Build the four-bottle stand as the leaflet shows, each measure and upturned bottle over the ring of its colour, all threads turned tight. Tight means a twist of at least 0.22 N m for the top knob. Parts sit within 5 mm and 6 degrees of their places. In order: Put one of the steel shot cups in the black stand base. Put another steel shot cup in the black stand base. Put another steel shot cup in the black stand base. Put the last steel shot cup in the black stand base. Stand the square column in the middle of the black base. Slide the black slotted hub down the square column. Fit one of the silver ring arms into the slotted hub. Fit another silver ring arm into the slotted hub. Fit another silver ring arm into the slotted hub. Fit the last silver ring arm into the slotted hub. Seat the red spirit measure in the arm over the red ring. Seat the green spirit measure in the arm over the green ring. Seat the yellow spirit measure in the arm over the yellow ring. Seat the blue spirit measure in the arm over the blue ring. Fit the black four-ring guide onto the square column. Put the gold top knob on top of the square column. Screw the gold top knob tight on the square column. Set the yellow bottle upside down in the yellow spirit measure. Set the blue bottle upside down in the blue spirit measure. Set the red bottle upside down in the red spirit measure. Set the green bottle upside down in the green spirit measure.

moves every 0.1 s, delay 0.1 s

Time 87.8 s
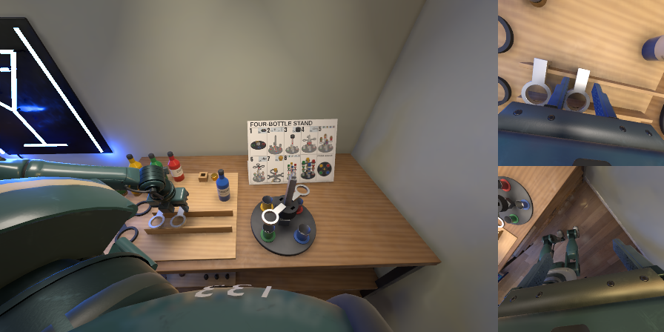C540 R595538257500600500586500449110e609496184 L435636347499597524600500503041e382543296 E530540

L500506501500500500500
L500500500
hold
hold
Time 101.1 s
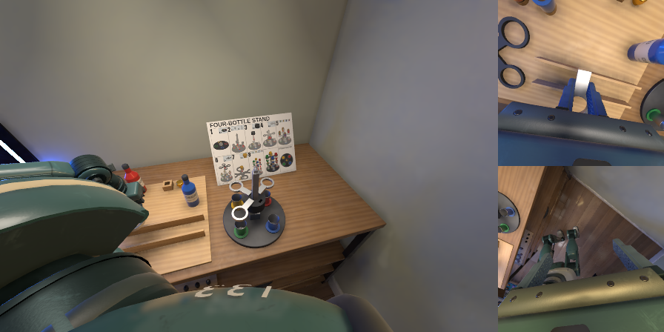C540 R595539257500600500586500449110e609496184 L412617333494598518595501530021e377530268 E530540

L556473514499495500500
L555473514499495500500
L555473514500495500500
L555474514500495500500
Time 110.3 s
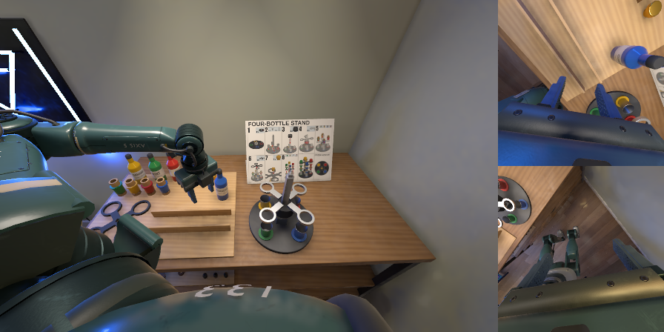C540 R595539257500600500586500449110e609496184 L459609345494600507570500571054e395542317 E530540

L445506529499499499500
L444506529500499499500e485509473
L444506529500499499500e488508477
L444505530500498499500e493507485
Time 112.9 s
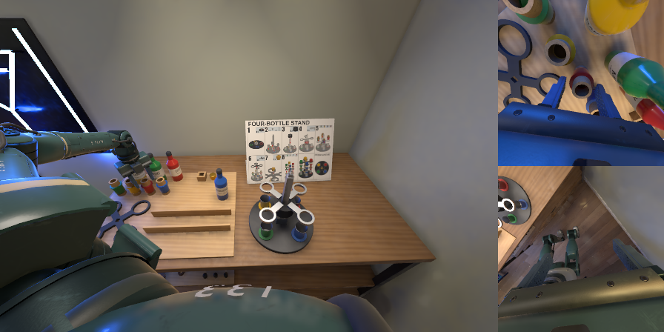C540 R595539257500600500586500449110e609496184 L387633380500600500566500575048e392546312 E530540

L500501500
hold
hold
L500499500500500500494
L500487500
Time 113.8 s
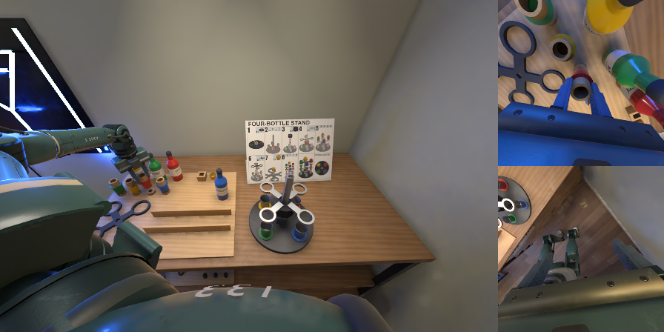C540 R595539257500600500586500449110e609496184 L388624380500600501566499575031e389545308 E530540

L527455496499498500500
L540462495499496500500
L550470493500495499500
L558479492500495499500
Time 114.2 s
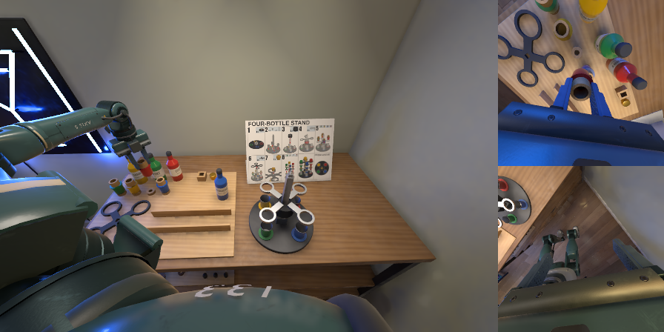C540 R595539257500600500586500449110e609496184 L398606378499600501563500578031e386545304 E530540

L562486491499495500500
L564490492499494500500
L565490492499494499500
L564490491499494499500
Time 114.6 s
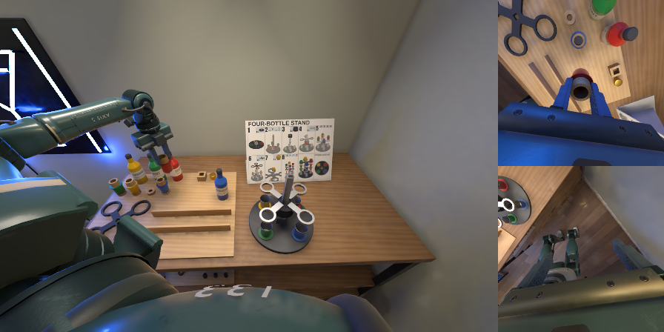C540 R595539257500600500586500449110e609496184 L423599375499600501557500582031e389543308 E530540

L564490491499494499500
L564490491499494500500e525489527
L563490491500494500500
L563489492500494500500
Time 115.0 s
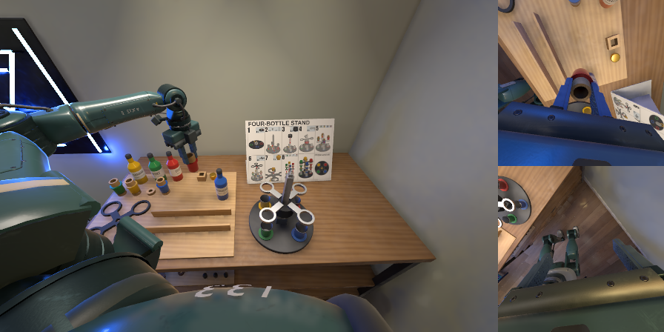C540 R595539257501600500586500449110e609496184 L451594372499600500550500587031e397540319 E530540

L562490492499494499500
L563489492499494499500
L562490492500494500500e543488525
L564490492500494500500e547487523
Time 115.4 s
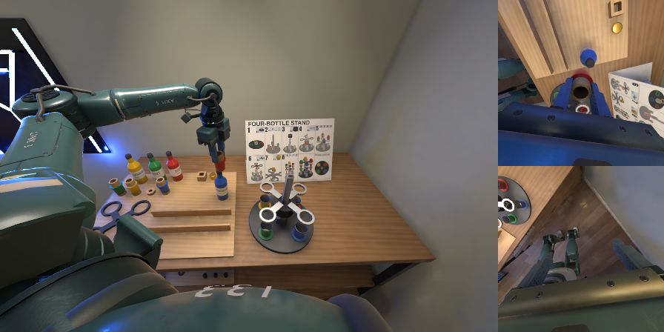C540 R595539257501600500586500449110e609496184 L477590368499600500542500591031e412536331 E530540

L563490492500494500500e551487520
L564489492500494499500
L563489493501494499500
L563489493500494499500
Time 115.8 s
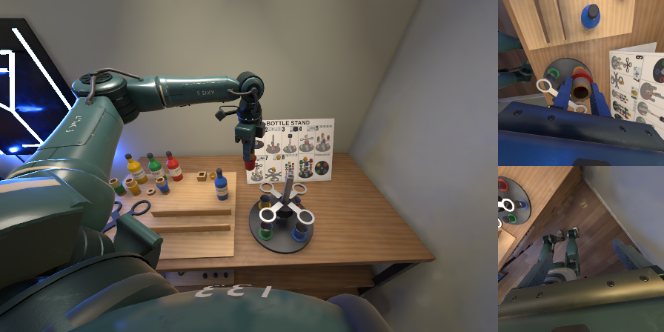C540 R595539257501600500586500449110e609496184 L504586365499600500534500594031e433531339 E530540

L563490493500494500500
L563490492500494500500
L562494492501495500500
L552512494501496500500
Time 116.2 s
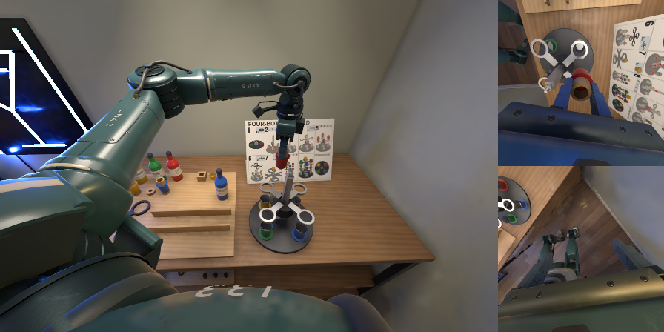C540 R595539257501600500586500449110e609496184 L531581361499600500525500597031e459528341 E530540

L538532496501496499500
L520544499
L506544501e508518501
L499534501
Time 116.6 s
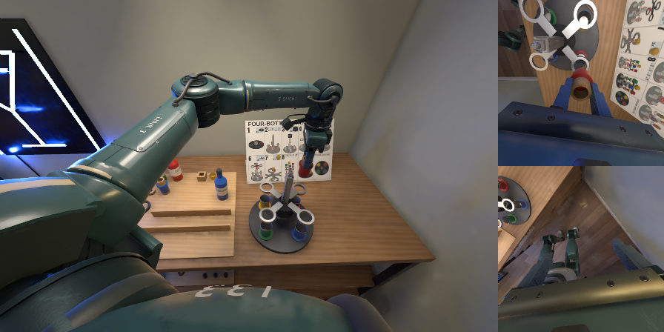C540 R595539257500600500586500449110e609496184 L547592359500600501520499598031e475533339 E530540

L499521500
L499510500
hold
hold
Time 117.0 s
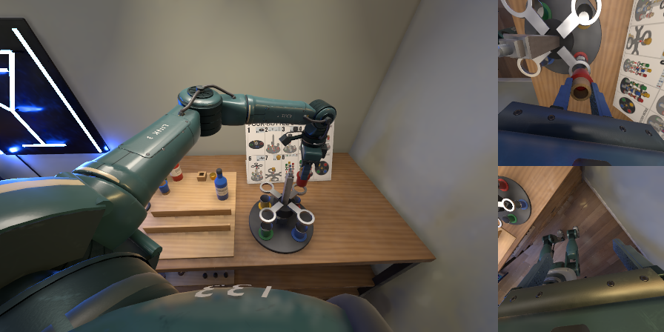C540 R595539257500600500586500449110e609496184 L548602359500600501520499598031e476537339 E530540

hold
L499506499
L498512498
L498513498
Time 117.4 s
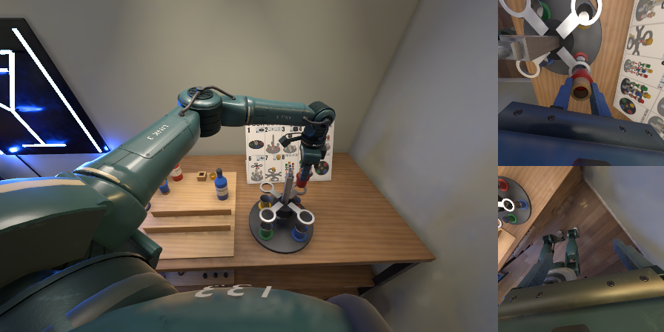C540 R595539257500600500586500449110e609496184 L547604359500600501520499598031e475538339 E530540

L499509499
L500509500
L500508500
L500505500
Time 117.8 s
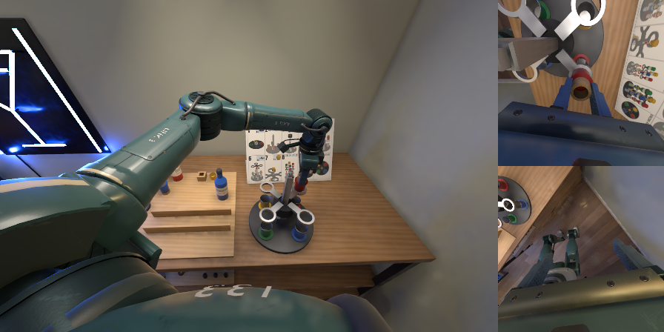C540 R595539257500600500586500449110e609496184 L547608359500600501520499598031e475540340 E530540

hold
hold
hold
L500509500
L499518501
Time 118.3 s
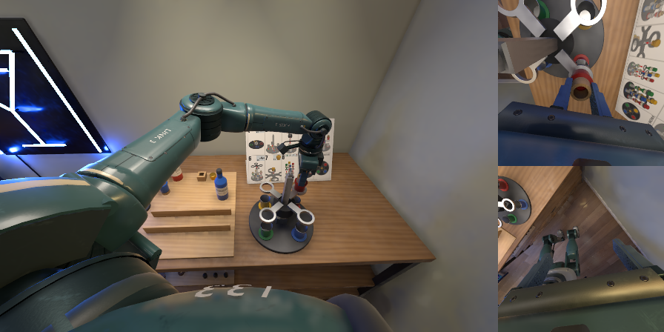C540 R595539257500600500586500449110e609496184 L547609359500600501520499598031e475541340 E530540

L499520501
L499515501500500500519
L500508500
L500503500
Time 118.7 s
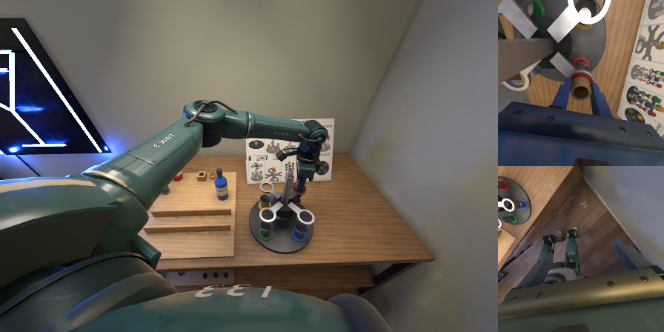C540 R595539257500600500586500449110e609496184 L546616359500600501520499598038e476544339 E530540

hold
L500498500
L500486500
L498472501
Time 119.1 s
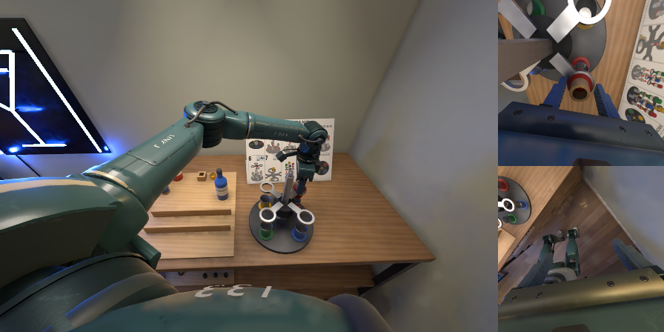C540 R595539257500600500586500449110e609496184 L546616359500600501520499598050e476545339 E530540

L491459508
L481455516500500501504
L467469528500501502500
L457488536
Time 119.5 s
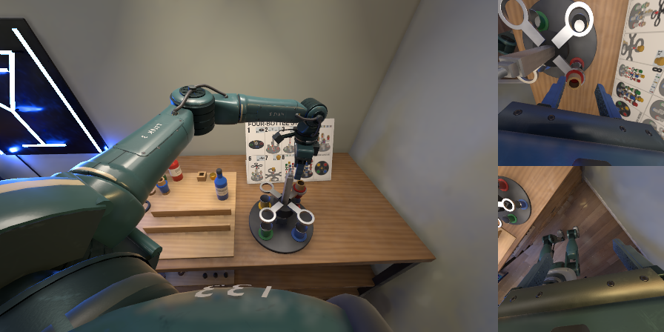C540 R595539257500600500586500449110e609496184 L541600364499600501520499598054e471538341 E530540

L450501539500501502500
L446505536500501502500
L442507529501501503500
L439507522e456498499
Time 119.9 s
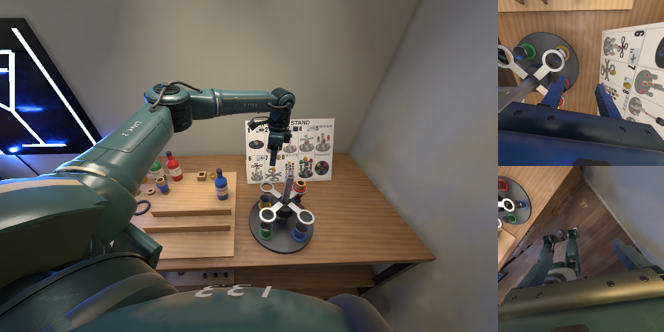C540 R595539257500600500586500449110e609496184 L520600379497600501522500598054e458537342 E530540

L437507513500501502500
L437507505500501502500
L437507500500501502500
L436506498501501502500
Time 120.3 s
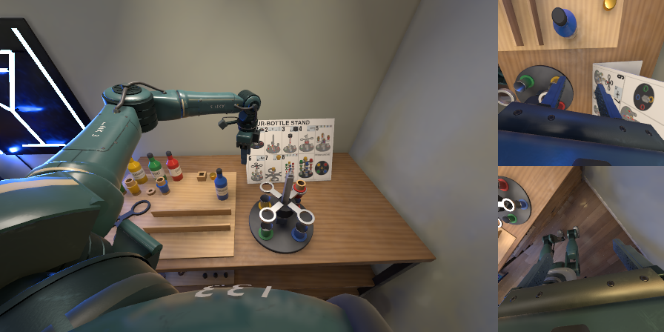C540 R595539257500600500586500449110e609496184 L494602384494600502523500597054e439537341 E530540

L435506497501501502500
L436507497500501502500
L436507497500501503500
L437507497
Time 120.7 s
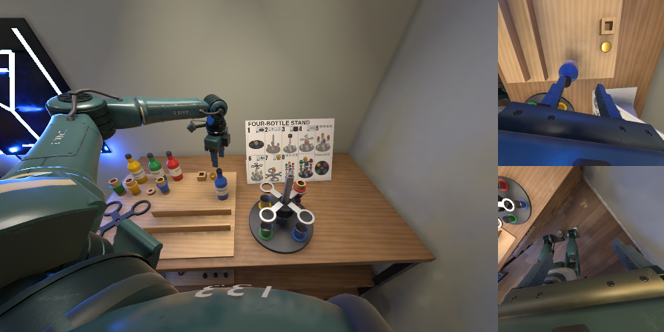C540 R595539257500600500586500449110e609496184 L466605383491600503525500597054e417539334 E530540

L437506497500501502500
L436506498500501502500
L437507498501501502500
L436507498501501502500
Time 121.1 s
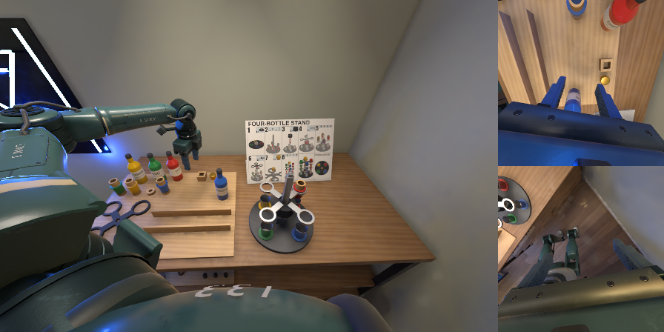C540 R595539257500600500586500449110e609496184 L440608382488599503526500597054e402541323 E530540

L436507498501501503500
L436506498
L437506498501501502500
L436507498501501502500
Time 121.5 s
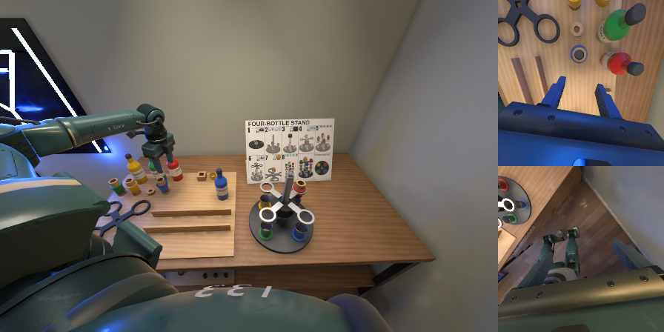C540 R595539257500600500586500449110e609496184 L413611380486599504527500596054e391544312 E530540

L436507498501501503500
L436506498
L436506498501500503500
L435507498501501503500
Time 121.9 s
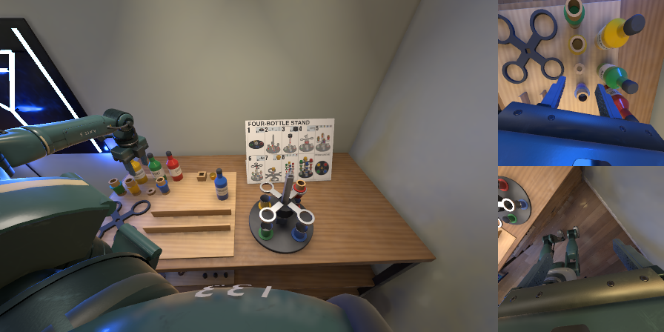C540 R595539257500600500586500449110e609496184 L386613379483598505528500596054e386544304 E530540

Re500500499 L436507498e499504498
L440507498500501502500
L457511500501500502500
L473515500
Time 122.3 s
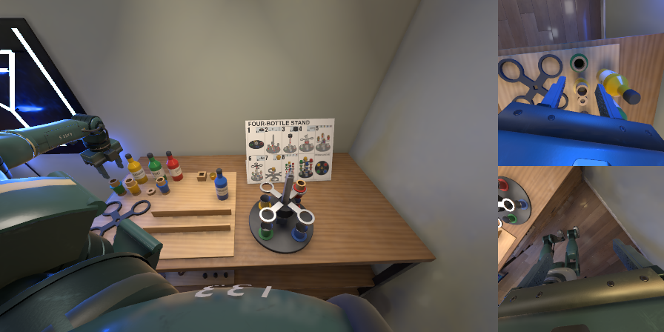C540 R595539257500600500586500449110e609496184 L360616378481598505529501596054e386545303 E530540

L488511501
hold
hold
hold
hold
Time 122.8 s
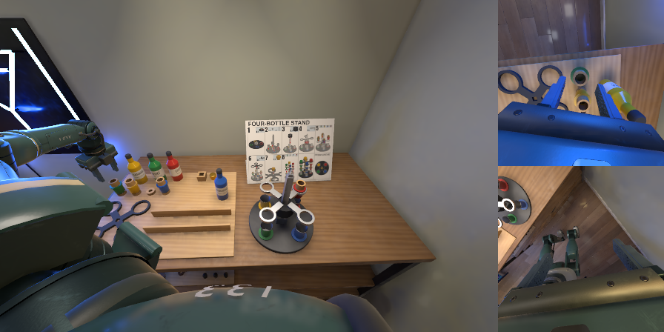C540 R595539257500600500586500449110e609496184 L356620378480598506529500596054e387545306 E530540

L500508500
L499517499
L497524500500501500500
L496526501
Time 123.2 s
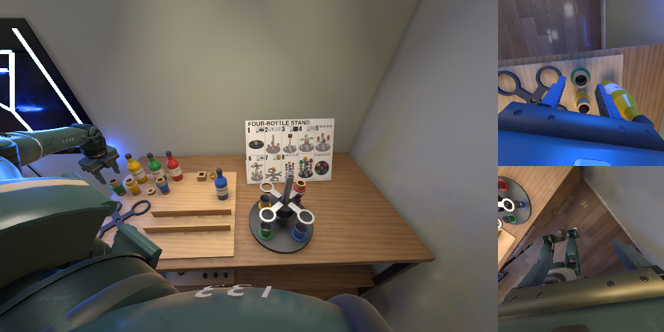C540 R595539257500600500586500449110e609496184 L355625378480598506530500596054e388545307 E530540

L495523501
L496518501500500501472
L497510500
hold
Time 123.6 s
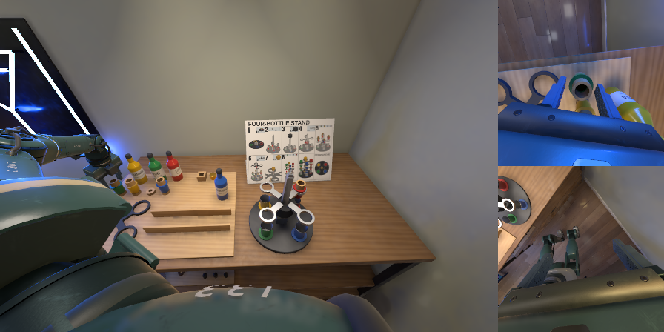C540 R595539257500600500586500449110e609496184 L354633379479598506530501595048e392547313 E530540

hold
L500500500
hold
L500498500
L501486500
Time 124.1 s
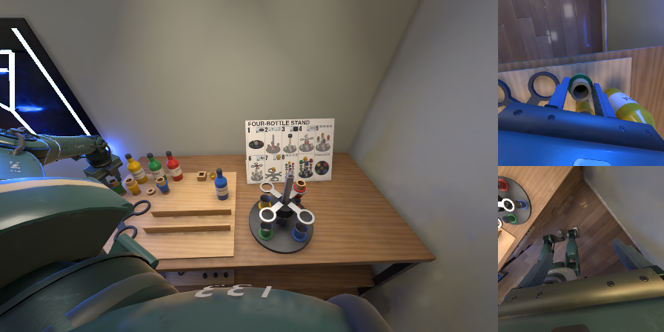C540 R595539257500600500586500449110e609496184 L354634379479598506530500595041e392547313 E530540

L502473500
L505460499500501499500
L509453498500503499493
L519453495500505500504
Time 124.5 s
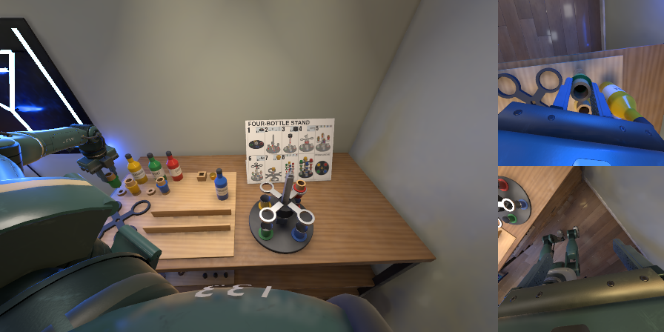C540 R595539257500600500586500449110e609496184 L355621378480598506531500595032e388545308 E530540

L530456492500508500500
L542465488500512500500
L553476484500515500500
L561487482499517500500
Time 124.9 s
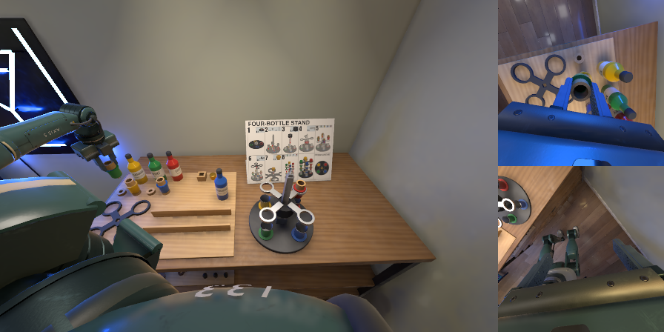C540 R595539257500600500586500449110e609496184 L368605375480598510543500590032e382546296 E530540

L565494481499518499500
L566498481499519499500
L565499480499518499500e499502495
L567499479499519499500e500503500
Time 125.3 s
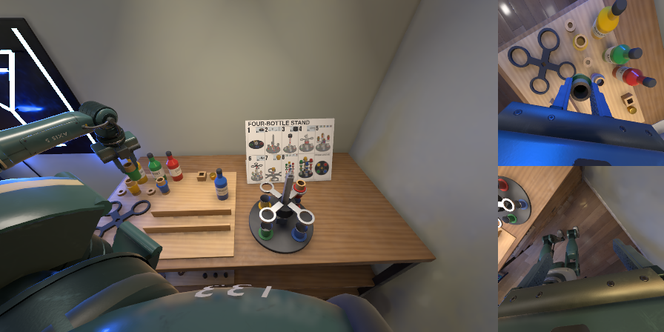C540 R595539257500600500586500449110e609496184 L394601367483597514565500576032e379546289 E530540

L567498480499519499500
L566499480498519499500
L566499479498519499500
L565498479499518500500
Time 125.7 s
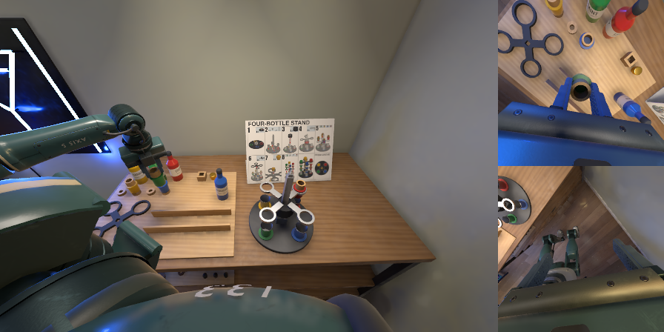C540 R595539257500600500586500449110e609496184 L421600360487598518582501557032e380546291 E530540

L565498479499518500500
L564498480499518499500
L564498480499518499500
L563497481499518500500
